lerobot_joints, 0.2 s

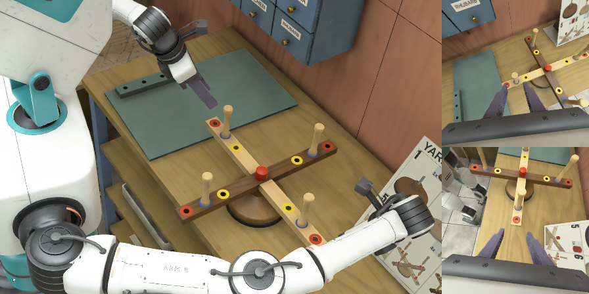R joints 87 29 -75 37 -75 97 -91, 606 -242 963, -9 44 -89, 98 20 0, 62. L joints 85 49 -64 129 -109 101 71, 463 183 1050, 51 -2 -86, -4 -100 0, 44. Torso joints 357. Base. Camera 49 -795 2002, 29 62 -73, 93 -36 7
{"right_j1.pos": 86.6, "right_j2.pos": 28.9, "right_j3.pos": -75.5, "right_j4.pos": 37.4, "right_j5.pos": -75.4, "right_j6.pos": 96.8, "right_j7.pos": -91.2, "right_grip.pos": 48, "left_j1.pos": 85.1, "left_j2.pos": 49.0, "left_j3.pos": -64.5, "left_j4.pos": 128.8, "left_j5.pos": -109.3, "left_j6.pos": 100.8, "left_j7.pos": 70.7, "left_grip.pos": 34, "t1.pos": 357.0, "forward.pos": 0.0, "left.pos": 0.0, "turn_left.pos": 0.0}

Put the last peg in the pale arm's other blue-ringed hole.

{"right_j1.pos": 86.5, "right_j2.pos": 28.8, "right_j3.pos": -75.6, "right_j4.pos": 37.3, "right_j5.pos": -75.5, "right_j6.pos": 96.6, "right_j7.pos": -91.2, "right_grip.pos": 48, "left_j1.pos": 84.5, "left_j2.pos": 50.2, "left_j3.pos": -64.1, "left_j4.pos": 132.9, "left_j5.pos": -108.4, "left_j6.pos": 101.8, "left_j7.pos": 73.6, "left_grip.pos": 34, "t1.pos": 357.0, "forward.pos": 0.2, "left.pos": -0.1, "turn_left.pos": 0.0}
